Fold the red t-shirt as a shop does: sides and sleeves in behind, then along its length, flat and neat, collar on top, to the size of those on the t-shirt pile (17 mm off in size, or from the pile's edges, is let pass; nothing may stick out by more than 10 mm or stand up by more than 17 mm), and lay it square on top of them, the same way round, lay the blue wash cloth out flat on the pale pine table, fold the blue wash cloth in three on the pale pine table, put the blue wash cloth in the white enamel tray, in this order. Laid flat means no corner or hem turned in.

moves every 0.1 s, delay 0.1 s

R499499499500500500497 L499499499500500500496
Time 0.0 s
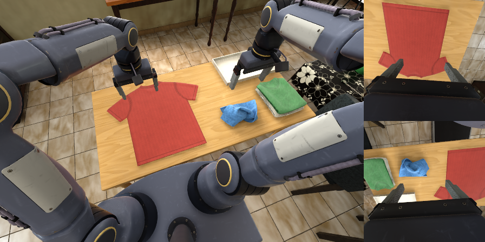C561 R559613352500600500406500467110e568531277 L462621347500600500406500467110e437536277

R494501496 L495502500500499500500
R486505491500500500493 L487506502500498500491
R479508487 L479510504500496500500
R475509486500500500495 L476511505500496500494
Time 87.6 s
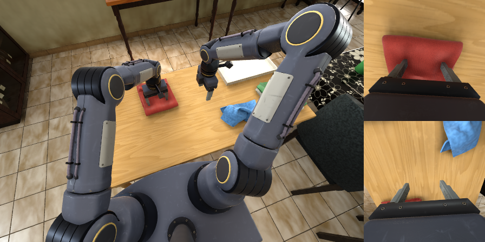C561 R527656376500600500533500406081e565550325 L468679377500600500406500465089e451575315

L500500487500516500500
L498500487500516500500
L498499487500516500500
L497500486499516500500
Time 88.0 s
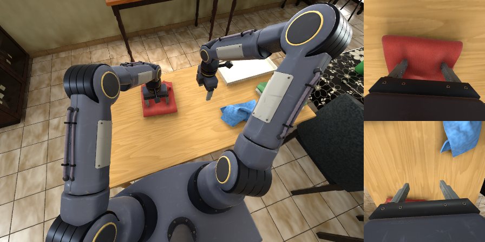C561 R527656376500600500533500406081e565550325 L468679372500600501401500488089e448571313

L496500487499515500500
L496500487500515500500
L496500487500516500500e489496497
L496500487500516500500e489497498
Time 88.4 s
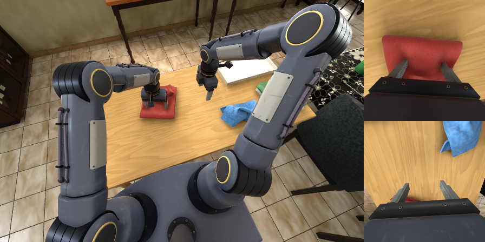C561 R527656376500600500533500406081e565550325 L468679368500600500400500507089e446569312

L496500488500516500500e490497498
L496500489500516500500
L497500491500516500500
L497500491500515501500
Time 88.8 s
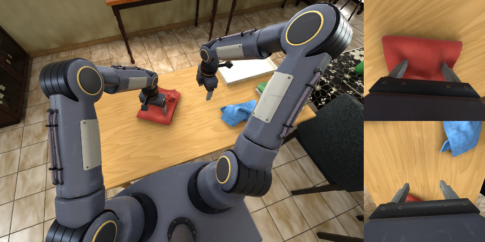C561 R527656376500600500533500406081e565550325 L466679363500600500405500530089e442567310

L498500491500514501500
L498500492500514500500
L498500493500514500500
L497500493500514500500
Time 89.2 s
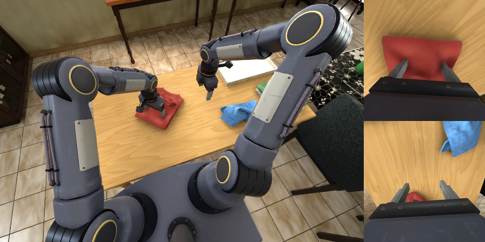C561 R527656376500600500533500406081e565550325 L465679360500600500413500550089e439566309

L498500493500514500500
L499500493500513500500
L499500493500512500500
L498500494500512500500
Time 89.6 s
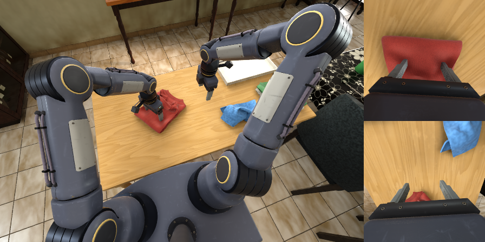C561 R527656376500600500533500406081e565550325 L465679358500600500424500566089e437565309

L498500494500513500500
L498500494500512500500
L498500495500511500500
L498500495500511500500
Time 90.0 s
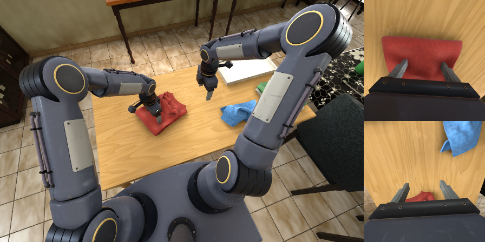C561 R527656376500600500533500406081e565550325 L464679356500600500437500578089e435565308

L499500495500511500500
L499500496500510500500
L499500497500509500500
L499500497500509500500
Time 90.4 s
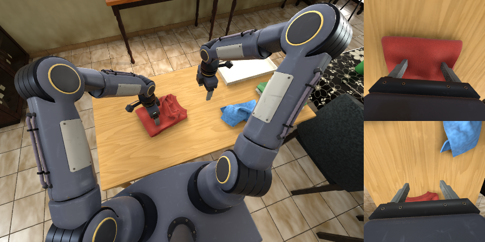C561 R527656376500600500533500406081e565550325 L464679354500600500450500586089e433565308

L499500497500509500500
L499500497500508500500
L499500498500508500500
L499500498500507500500
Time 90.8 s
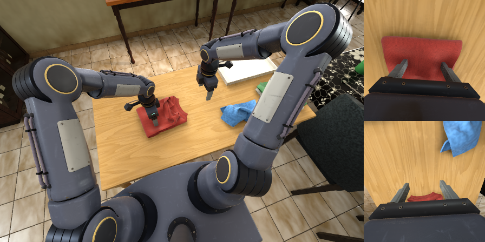C561 R527656376500600500533500406081e565550325 L464679353500600500461500592088e431565308

hold
hold
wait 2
R498499499
R493500497
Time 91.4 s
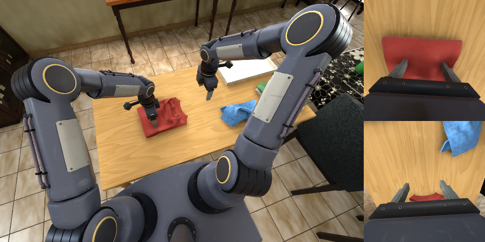C561 R527656376500600500533500406081e565550325 L464679353500600500466501594088e431565308

R487502494
R482503491499500501500
R478503490
R475504490500500501500
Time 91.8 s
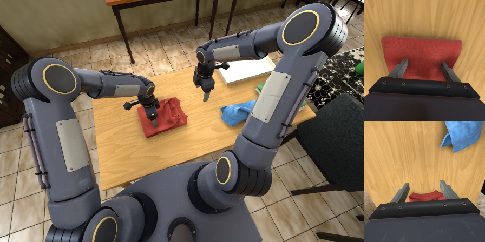C561 R523657374500600500533500406081e563550326 L464679353500600500466500594088e431565308

R473504489500500501500
R472504488e491505509
R472504488500500502500e490506509
R472505489
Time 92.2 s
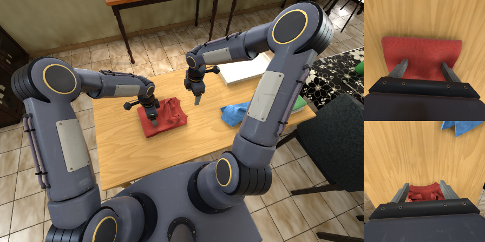C561 R512659370498600499533500406081e559552329 L464679353500600500466500594089e431565308

R473505489499500502500
R475504489
R477503490
R480503491500500501500
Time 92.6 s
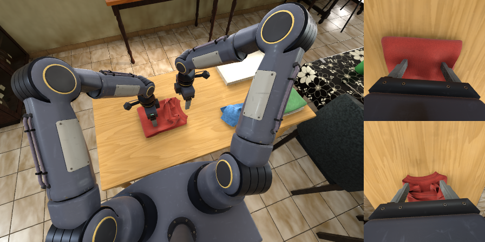C561 R501661366496600498533500406081e554553332 L464679353500600500466501594088e431565308

R483502493
R490501495
hold
hold
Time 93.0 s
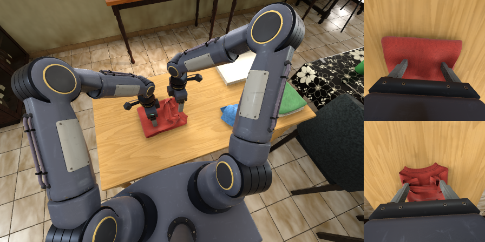C561 R495662363495600498533500406081e550554333 L464679353500600500466500594089e431565308

hold
R497500499499500502496 L499500499502500498500
R494501498499500504492 L499500499503500495500
R492503496498500506500 L499500499503500492500
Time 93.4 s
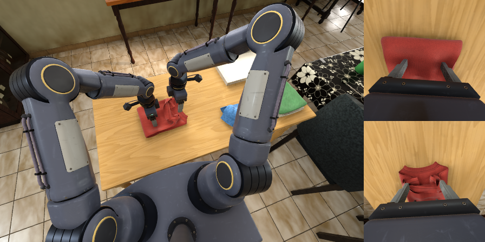C561 R494663363493600498533500406081e550554333 L464679353502600501466500594088e430565307

R490503495498500508487 L499500499503501491500
R489503496497500508500 L499499499503501490500
R488503495497500509495 L500499499504500489500
R488504495497500509500 L499499499504500489500
